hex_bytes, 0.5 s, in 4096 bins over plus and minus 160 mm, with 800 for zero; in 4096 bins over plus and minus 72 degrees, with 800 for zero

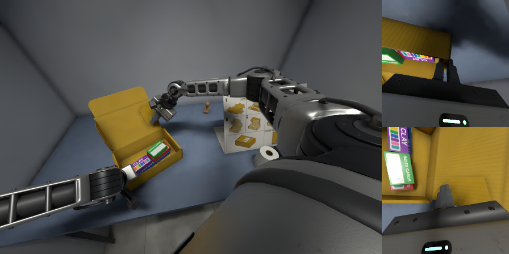R -181 406 452, -62 79 -2, -71 -55 44, 0. L -258 474 204, -31 86 41, -80 0 -60, 9. Base. Head -39 45. Camera 544, 0 70 71, 100 0 0

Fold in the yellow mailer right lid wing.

8724C64518F384373CA2E800800800800800800FFF800800800800800
